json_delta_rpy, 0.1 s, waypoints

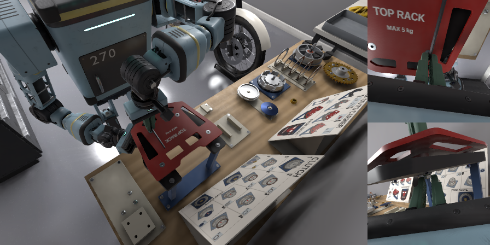R 396 -68 164, 76 51 41, 56 -83 0, 11. L 401 -65 255, 1 -1 -100, -10 -100 0, 4. Base. Camera 717 -216 771, -42 39 -82, 63 77 5

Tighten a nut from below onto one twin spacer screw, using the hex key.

{"right": {"position": {"x": 0.2, "y": 0.0, "z": -0.9}, "rotation": {"roll": 0.2, "pitch": 0.0, "yaw": 0.1}, "grip": 0.00}, "left": {"position": {"x": -1.2, "y": -1.4, "z": -0.1}, "rotation": {"roll": 0.0, "pitch": 0.0, "yaw": -29.0}, "grip": 0.00}, "base": {"forward": 0.2, "left": -0.5, "turn_left": 0.0}}
